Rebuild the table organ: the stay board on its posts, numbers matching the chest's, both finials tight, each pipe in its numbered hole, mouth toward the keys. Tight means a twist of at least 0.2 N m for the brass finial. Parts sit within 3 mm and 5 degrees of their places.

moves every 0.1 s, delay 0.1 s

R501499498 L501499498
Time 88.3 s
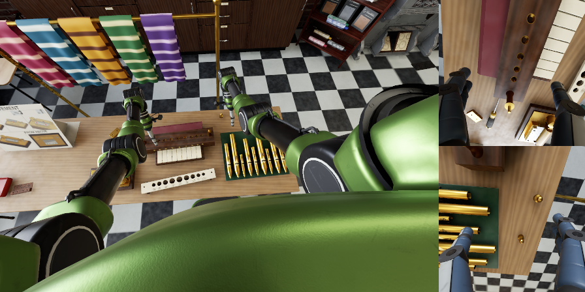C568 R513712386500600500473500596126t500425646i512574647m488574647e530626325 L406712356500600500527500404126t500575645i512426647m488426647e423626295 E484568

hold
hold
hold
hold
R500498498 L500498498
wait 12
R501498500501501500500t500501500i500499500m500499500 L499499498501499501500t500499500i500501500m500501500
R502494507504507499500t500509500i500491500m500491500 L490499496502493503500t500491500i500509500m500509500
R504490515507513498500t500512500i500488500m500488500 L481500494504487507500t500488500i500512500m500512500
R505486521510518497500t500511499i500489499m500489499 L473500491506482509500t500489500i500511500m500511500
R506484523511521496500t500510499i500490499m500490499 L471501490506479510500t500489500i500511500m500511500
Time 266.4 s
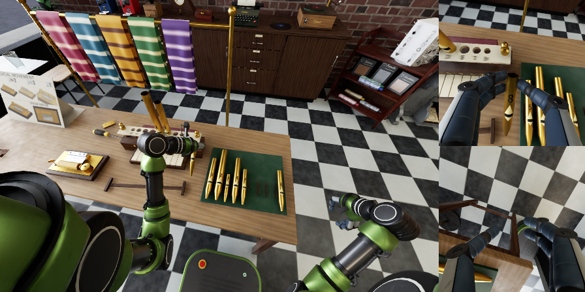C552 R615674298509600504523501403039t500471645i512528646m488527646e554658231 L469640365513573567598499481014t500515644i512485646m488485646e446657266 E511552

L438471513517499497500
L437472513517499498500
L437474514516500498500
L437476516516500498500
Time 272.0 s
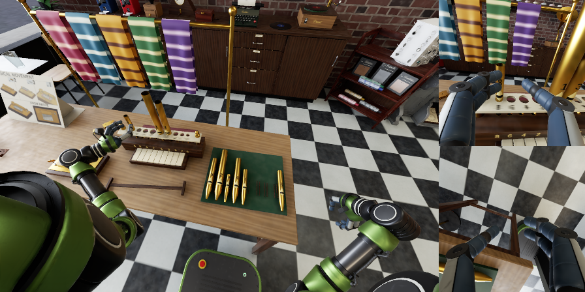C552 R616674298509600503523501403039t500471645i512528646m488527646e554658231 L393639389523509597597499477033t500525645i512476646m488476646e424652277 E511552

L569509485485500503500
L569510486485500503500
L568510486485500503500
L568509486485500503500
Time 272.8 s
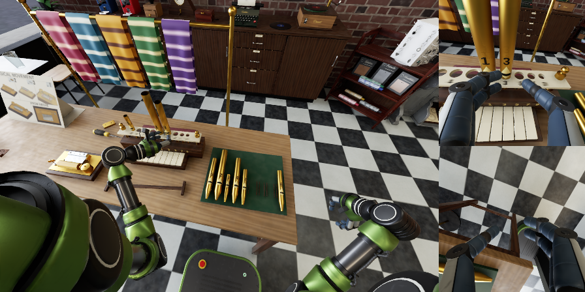C552 R616674298509600503523501403039t500471645i512528646m488527646e554658231 L436647380520543588598499479033t500525645i512476646m488476646e441657263 E511552

L568509486484500503500
L568510486484500503500
L568510486485500503500
L568510486485500502500
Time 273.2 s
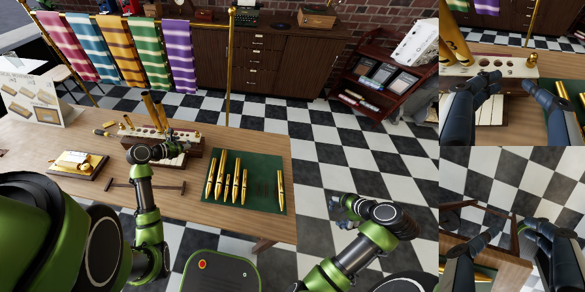C552 R615674298509600503523501403039t500471645i512528646m488527646e554658231 L458651375517559579598499479033t500525645i512476646m488476646e445658259 E511552

L568510486485501502500
L568510487484501502500
L568510487484500503500
L568510487484500503500
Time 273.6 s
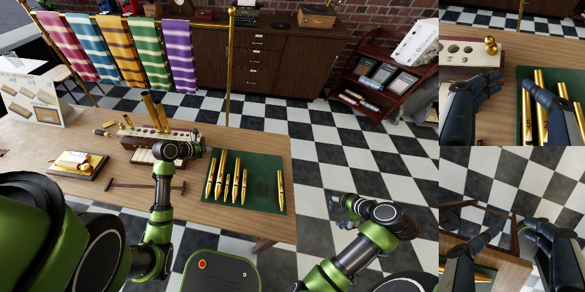C552 R615674298509600503523501403039t500471645i512528646m488527646e554658231 L481655371515572568598499480033t500525645i512476646m488476646e447657262 E511552

L568510486485500503500
L568510486485500502500
L568510487485500502500
L568510487484500502500
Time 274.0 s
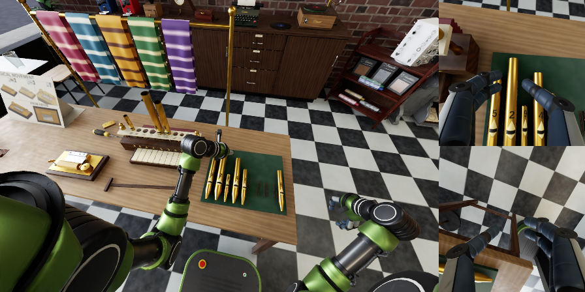C552 R615674298509600503523501403039t500471645i512528646m488527646e554658231 L506659365511585552598499481033t500525645i512476646m488476646e454655273 E511552

L568510487484500503500
L568510487484500503500
L568510487485500503500
L567511487485500502500
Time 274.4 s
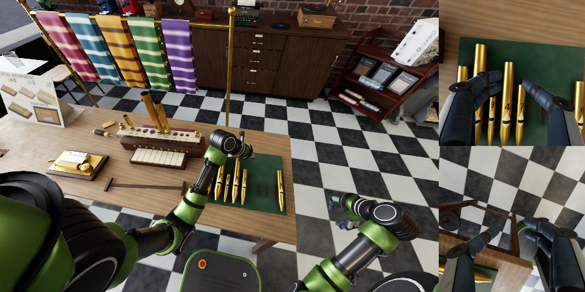C552 R615674297509600503523501403039t500471645i512528646m488527646e554658231 L526663361507592537598500481033t500525645i512476646m488476646e463652280 E511552

L567511487485500502500
L567511487485499502500
L568510487484500502500
L567511487485500502500
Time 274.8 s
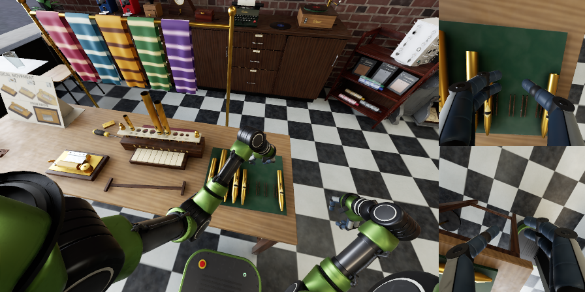C552 R615674297509600504523501403039t500471645i512528646m488527646e554658231 L549667357504598520598500482033t500525645i512476646m488476646e476645289 E511552

L563512488485500502500
L549518490489500502500
L533523493492500501500
L516520496
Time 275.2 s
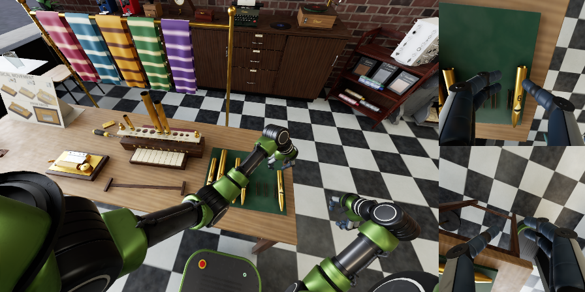C552 R615674297509600504523501403039t500471645i512528646m488527646e553658231 L570672352500600504598501482033t500525645i512476646m488476646e491635296 E511552

hold
hold
hold
hold
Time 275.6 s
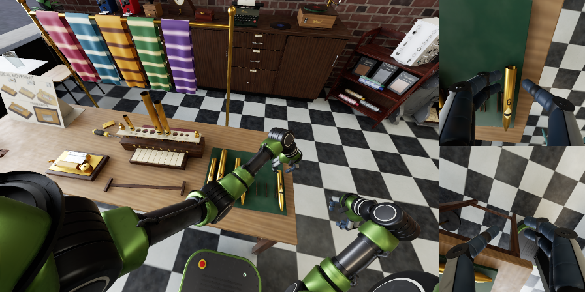C552 R615674297509600504523501403039t500471645i512528646m488527646e553658231 L574677351499600500598501482033t500525645i512476646m488476646e493632297 E511552

hold
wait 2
L497499500
hold
hold
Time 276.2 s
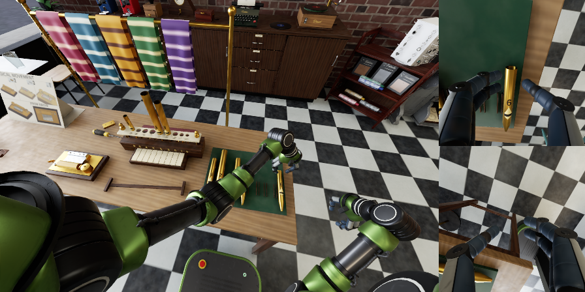C552 R615674297509600504523501403039t500471645i512528646m488527646e553658231 L574677351500600500598500482033t500525645i512476646m488476646e493632297 E511552

hold
hold
L498507499500499500500
L498516499
L497520499
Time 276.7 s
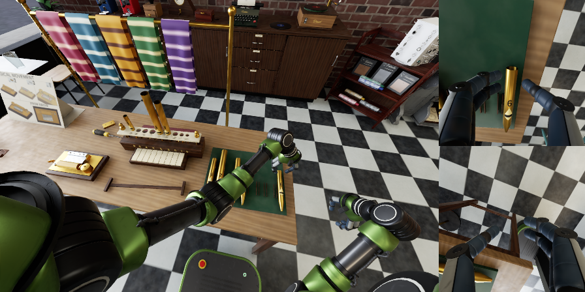C552 R615674297509600504523501403039t500471645i512528646m488527646e553658231 L574678351500600500598500483033t500525645i512476646m488476646e493632297 E511552

L498518499
L499513499
L499509499
hold
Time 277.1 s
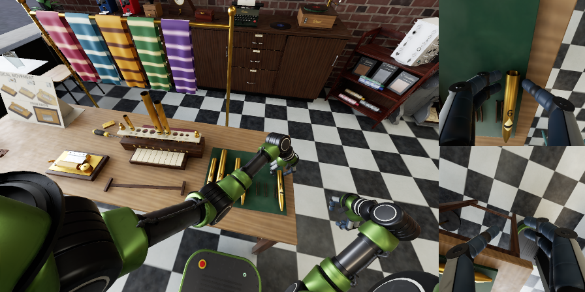C552 R615674297509600504523501403039t500471645i512528646m488527646e553658231 L574684351500600500599500483033t500525645i512476646m488476646e492633296 E511552

hold
hold
Lt500496500i500503500m500503500
Lt500488500i500511500m500511500
Lm500511500
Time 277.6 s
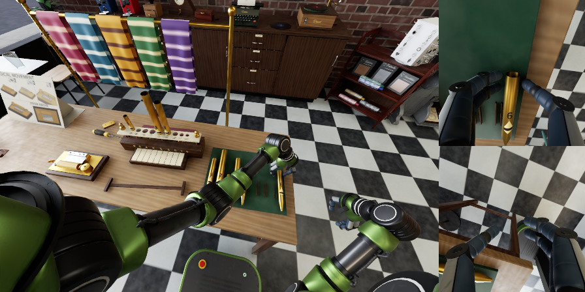C552 R615674297509600504523501403039t500471645i512528646m488527646e553658231 L573685351500600500599500483031t500524645i512476646m488476646e492633296 E511552

Lt500497499i500502500m500502500
Lt500487494i500508496m500509496
Lt500477487i500517492m500517492
Lt500472485i500522490m500522490
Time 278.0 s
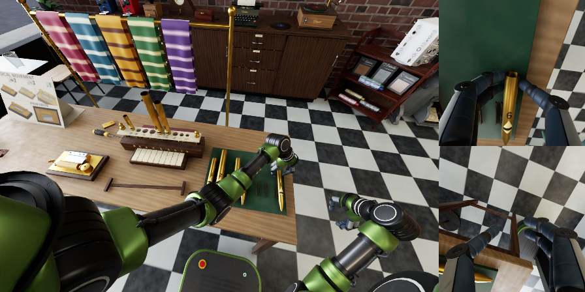C552 R615674297509600504523501403039t500471645i512528646m488527646e553658231 L573685351500600500599500483020t500518645i512481646m488481647e492633296 E511552

Lt500474486
Li500523490m500524490
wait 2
L491485500502500499500
L482471502504500499500
